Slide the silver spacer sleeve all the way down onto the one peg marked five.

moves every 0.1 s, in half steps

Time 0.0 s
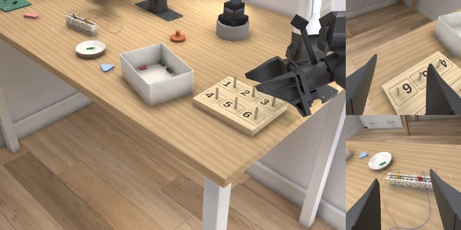C536 R431614571472535411405505532075 L544615434408534478486524596075

hold
L499498502499504498500
L496496505496512493494
L491494510490526483500
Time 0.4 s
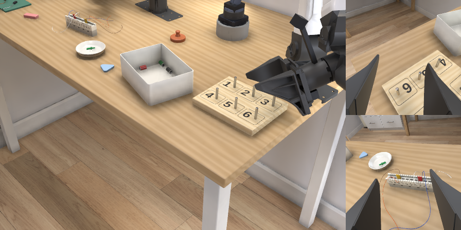C536 R431614571472535411405505532075 L544615435409536481490525596069

L481492517483542472494
L472492527477556464500
L464492538473566461494
L458494546470570460500
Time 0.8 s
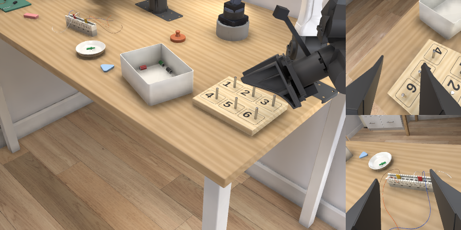C536 R431614571472535411405505532075 L538613440416553504527537589057

L452496551467574462495
L449502554467574464500
L447508556466576466495
L447506556463576469500
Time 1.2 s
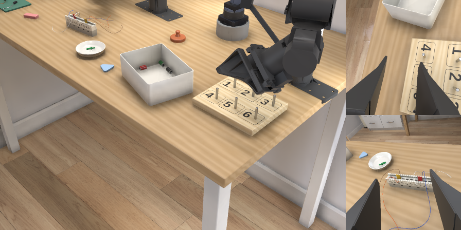C536 R431614571472535411405505532075 L529614448435573524569542559047

L447506556460576472495
L449506556459576474500
L451508557459576476495
L451508557458578478500
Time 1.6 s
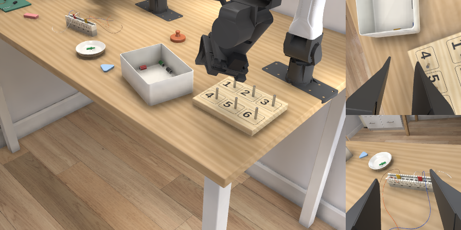C536 R431614571472535411405505532075 L519615457459587527591539513037

L451506557458578480500
L451506557457578482500
L450506559459578484497
L454510560458580486500
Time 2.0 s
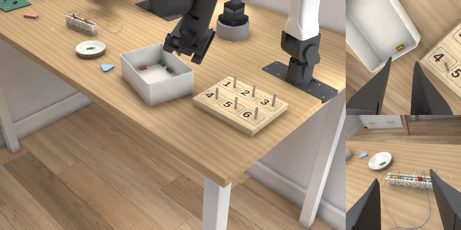C536 R431614571472535411405505532075 L509616467478596517589527463034

L457512558458580488500
L460516553457578490500
L462516546459574491500
L473516536467562493500
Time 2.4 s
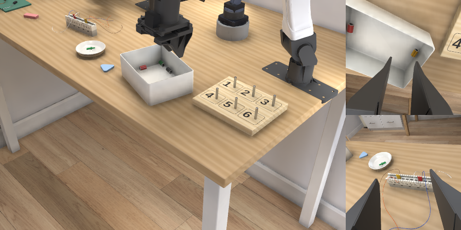C536 R431614571472535411405505532075 L500619475486599500564509424034

L484516529475548493500
L497512520485532494500
hold
hold
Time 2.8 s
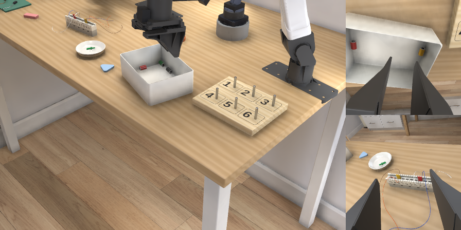C536 R431614571472535411405505532075 L498621478486599494551502414034

hold
L504502499
L504508501501504496500
L505518504504502495500
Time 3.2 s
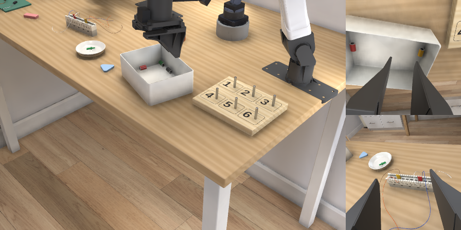C536 R431614571472535411405505532075 L498621478487599494551502414034

L505536512508500492500
L504554516511496489500
L506566516511496489500
L507570510511496489500
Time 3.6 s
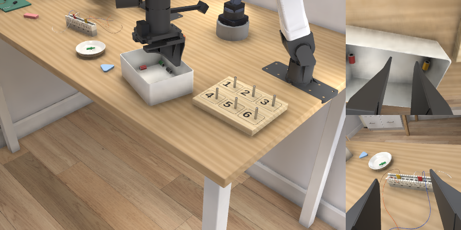C536 R431614571472535411405505532075 L499628480492600499553504415034

L509564507509498490500
L507558504
L505548504504498495500
L504540499
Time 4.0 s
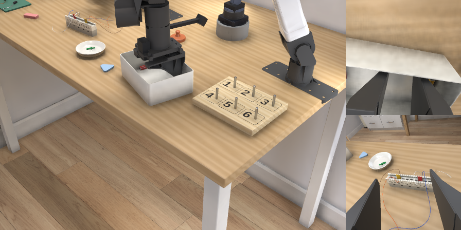C536 R431614571472535411405505532075 L500638481495600503554505416034

L502528501
L504520501
hold
L502508499
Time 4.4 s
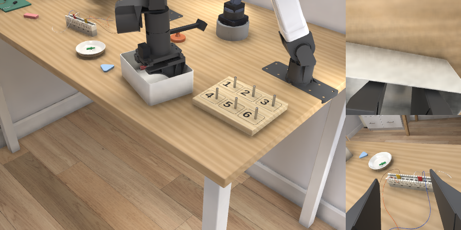C536 R431614571472535411405505532075 L500641481496600503554505416034

hold
L502506501501500498479
hold
hold
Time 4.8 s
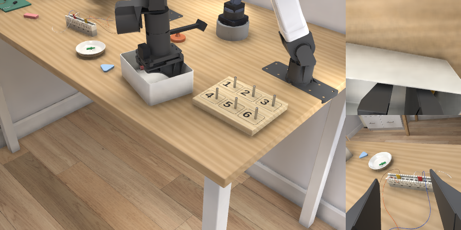C536 R431614571472535411405505532075 L500642482497600503554505416018

hold
L500504500
L500504500500500500495
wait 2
L501494498
L496482499
L490456497
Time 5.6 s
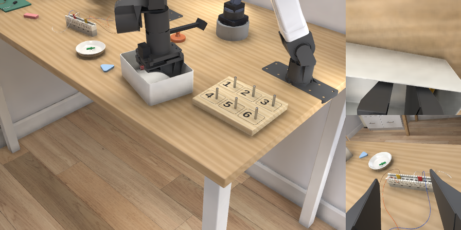C536 R431614571472535411405505532075 L500640481497600503554504416018

L484430489499500502500
L484410475498502508500
L490400456496502515500
L498414425491504531500
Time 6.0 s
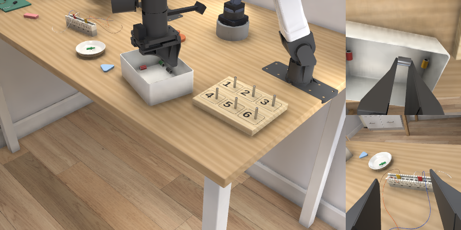C536 R431614571472535411405505532075 L498628478494600502553505415018

L505438400487508546500
L508472382483510553500
L509504378480512550500
L508540384480514536500
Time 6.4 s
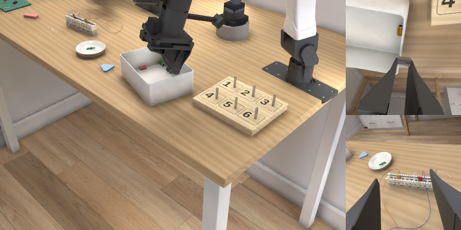C536 R431614571472535411405505532075 L499622456463593493545511411018

L506564398483514518500
L503580422486510504500
L501582446489506495500
L502574471
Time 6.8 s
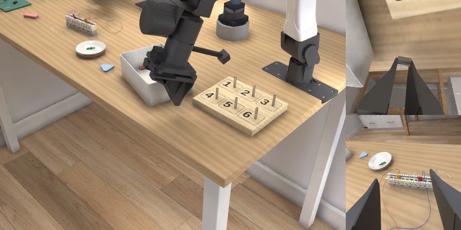C536 R431614571472535411405505532075 L499633444459591488540505408018

L503560488498502493500
L505542497
L505528497
hold
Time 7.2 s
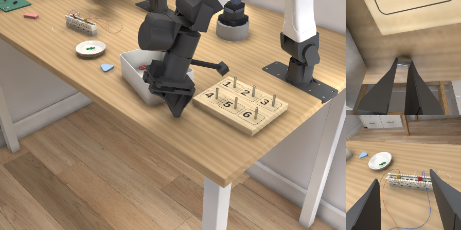C536 R431614571472535411405505532075 L499641443461591488539504408018

hold
L502508499500500500516
hold
hold
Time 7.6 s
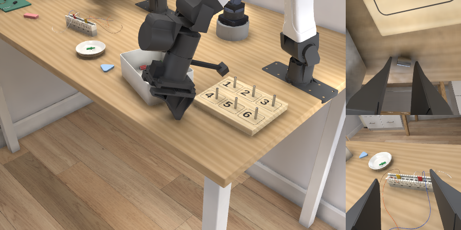C536 R431614571472535411405505532075 L499641443461591487539504408034

L502508499
hold
L502502499
L504494499501500498500
L504484499505494495500
L504474499510486494500
L501472496521468491500
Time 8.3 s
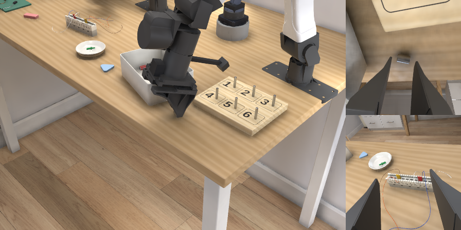C536 R431614571472535411405505532075 L500639443464593489542505409034

L499480496535454487500
L501492496547440482500
L502496499552432477500
L504500499555428476500
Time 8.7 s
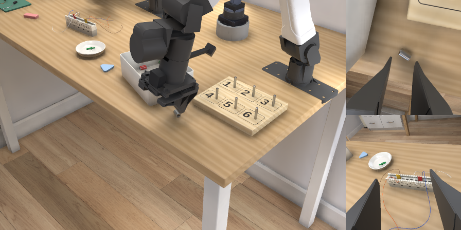C536 R431614571472535411405505532075 L501637442476597504573521435034

L502500499556426476500
L502502499556426476500
L501502498556426476500
L501504498556426478500
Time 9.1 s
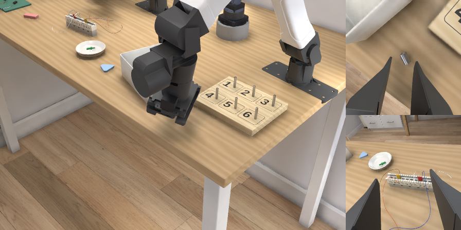C536 R431614571472535411405505532075 L501637442482594527595524481034

L501504498554426478500
L501506498554428478500
L501506498550434479500
L499506496540446484500
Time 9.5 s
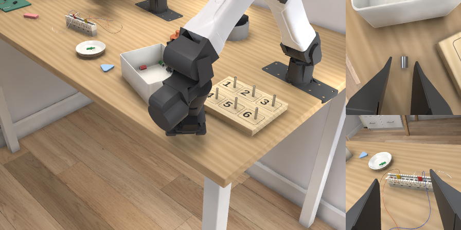C536 R431614571472535411405505532075 L501638442477586547596511526034

L499506498530460490500
hold
L501504502509490496500
hold
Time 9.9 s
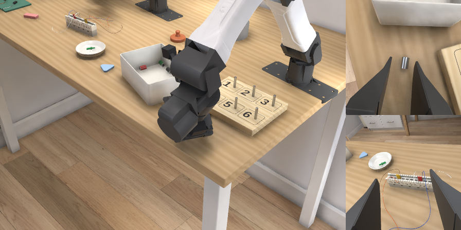C536 R431614571472535411405505532075 L501638442474582551592505539034

hold
L502508501504498499497
L504512501504498499493
L505516504
L505518505502500499497
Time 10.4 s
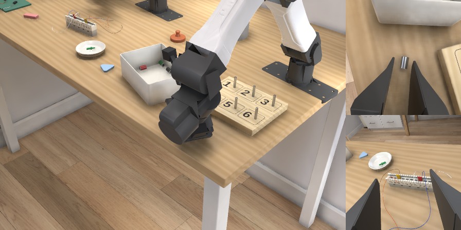C536 R431614571472535411405505532075 L502639442474581552592504539027

L503518505
L504516501
L502512499
L501508502500500500500
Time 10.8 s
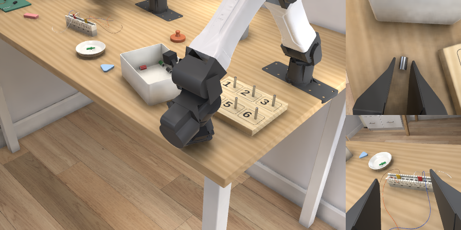C536 R431614571472535411405505532075 L502642442474581552592504539024

L501504502
hold
L502504501500500500476
hold
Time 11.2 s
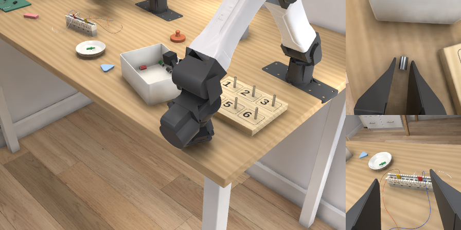C536 R431614571472535411405505532075 L502642442474581552592504539012

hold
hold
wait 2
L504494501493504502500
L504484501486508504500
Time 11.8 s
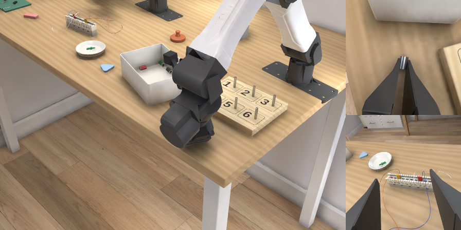C536 R431614571472535411405505532075 L502642442474582551592505538011

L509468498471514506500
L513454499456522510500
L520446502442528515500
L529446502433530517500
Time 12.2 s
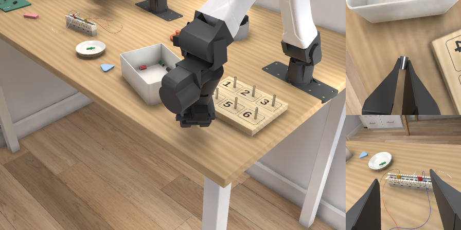C536 R431614571472535411405505532075 L504634442474591531595519523012

L537452502427530515500
L545460504426528512500
L549464503424526510500
L555468503423522509500
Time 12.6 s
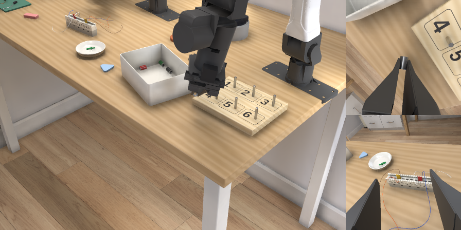C536 R431614571472535411405505532075 L511627443470595499595530499011

L558472502421520509500
L562478501419518506500
L568484501420514503500
L572490502421510501500
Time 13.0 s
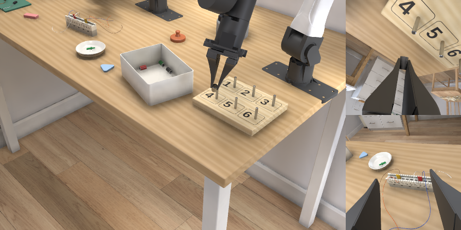C536 R431614571472535411405505532075 L523622444465582454593525472011

L570500501425508500500
L565510499434504498500
L548514499451502499500
L532512498465502500500
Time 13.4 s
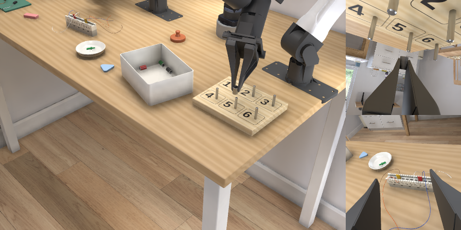C536 R431614571472535411405505532075 L534624444465562429593511464011

L513506497
hold
hold
hold
L498502499
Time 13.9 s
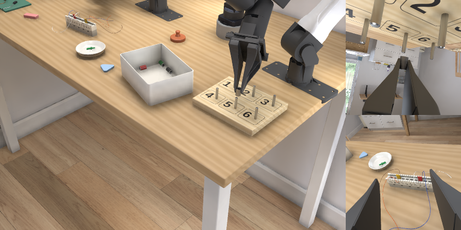C536 R431614571472535411405505532075 L535625444464558426592510463011

L498504499498500499500
L499506498500500500500
L499510498
L498512499
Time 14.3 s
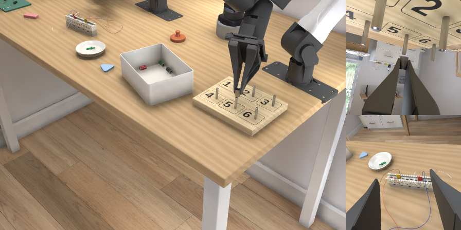C536 R431614571472535411405505532075 L535626444464557426592510463011

L501514498
L502512499
L503516503
L505518504
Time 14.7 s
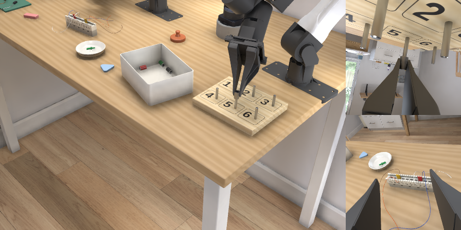C536 R431614571472535411405505532075 L534627444464556426592511463011

hold
L507512504
hold
hold
L505516504
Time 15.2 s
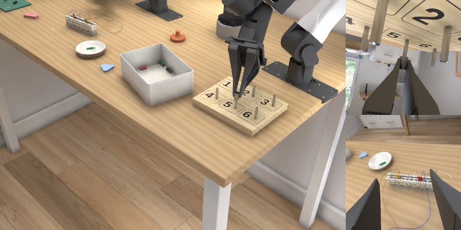C536 R431614571472535411405505532075 L534627444463556426592511463011

L506522502
L506528502
L503534503
L503534503
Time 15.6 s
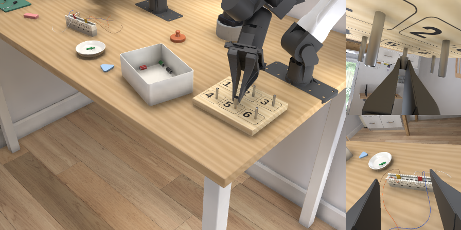C536 R431614571472535411405505532075 L534631444464557426592511463011

L506532502
L503524503
L503520503
hold
hold
